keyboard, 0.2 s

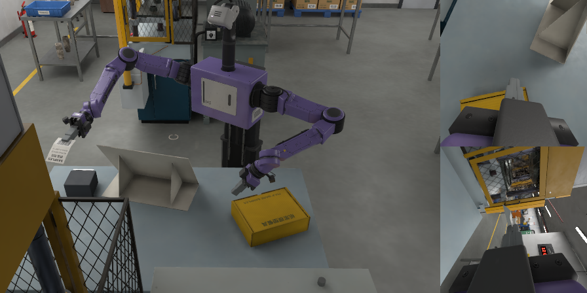R -595 855 1282, -25 13 -96, -2 -99 -13, 0. L 78 1050 1208, -60 80 -1, -2 -1 100, 0. Base. Camera 2047, 1 56 83, 100 -1 0

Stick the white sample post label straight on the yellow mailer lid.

L> d1 B -6 0 4.6
